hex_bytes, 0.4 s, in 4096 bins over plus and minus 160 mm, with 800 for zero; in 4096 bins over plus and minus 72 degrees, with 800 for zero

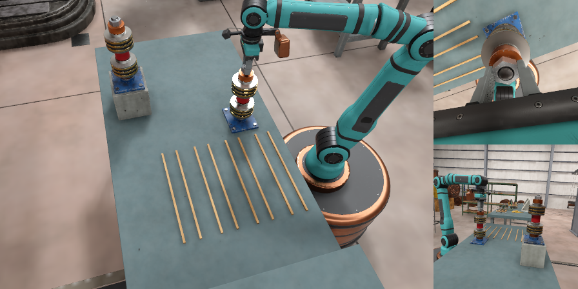R 142 828 1016, 0 100 0, -12 0 99, 36. Camera 1111, 3 79 62, 100 -4 0

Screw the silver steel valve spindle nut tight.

8027FE8008077F58058F0
